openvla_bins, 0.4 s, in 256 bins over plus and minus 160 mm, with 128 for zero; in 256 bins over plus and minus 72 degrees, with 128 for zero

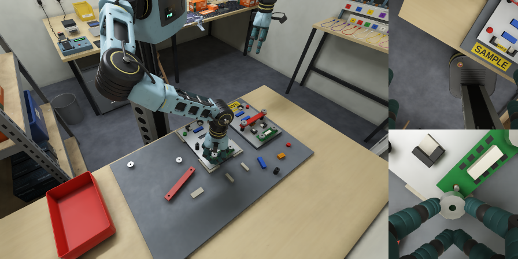R 77 110 752, -2 73 69, 98 13 -12, 18, tips 19 -18 130, 19 17 131, -19 5 130, -19 -5 130. L 287 -391 882, 1 66 75, -42 68 -60, 112, tips 19 66 131, 19 -66 131, -19 -66 131, -19 66 131. Base. Camera 716, -1 -66 -75

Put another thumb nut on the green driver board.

128 129 130 128 128 128 8 128 128 128 128 128 128 128 128 128 128 128 128 128 128 128 128 128 128 255 128 128 128 128 128 128 128 128 128 128 128 128 128 128 128
